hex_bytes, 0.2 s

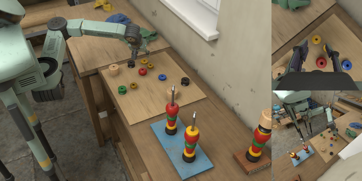R -16 855 1210, 16 86 49, 95 0 -31, 56. Base. Camera 953, -4 68 73, 100 6 0

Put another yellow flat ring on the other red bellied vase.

8297E18DB800800800898800800800
